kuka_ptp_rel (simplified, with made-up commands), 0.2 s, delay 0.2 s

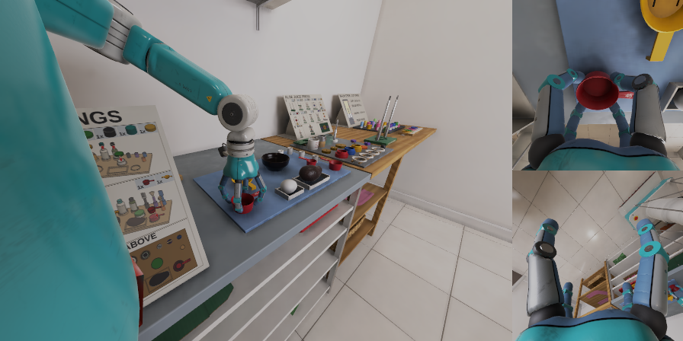R joints 88 87 -62 104 -70 104 130, 411 -388 350, 0 0 -100, 1 100 0, 126, tips 0 -73 123, 72 0 123, 0 72 123, -72 0 123. L joints 62 83 -88 122 -105 61 99, 344 371 35, 0 0 -100, 74 68 0, 52, tips 0 32 123, 33 0 123, 0 -33 123, -33 0 123. Torso joints 423. Base. Head 50 25. Camera 136 70 288, 58 69 -42, 76 -64 0

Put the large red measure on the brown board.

L: PTP_REL {A1 0.25, A2 0.37, A3 0.18, A4 0.30, A5 0.40, A6 0.26, A7 -0.16}
L: GRIP(36.0)
